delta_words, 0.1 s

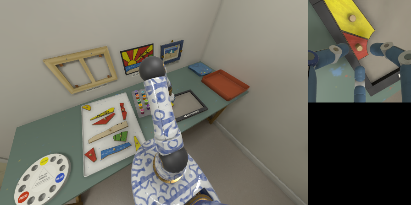R 134 716 574, 23 96 19, 84 -10 -53, 38, tips 0 -27 147, 23 13 147, -23 14 147. Base. Head -29 51. Camera 801, 0 78 63, 100 0 0

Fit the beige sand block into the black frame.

R left 27 up 9 near 8 tipaway 4 ccw 4 tipright 1 open 2t500499500i501501500m500500499 B500500500
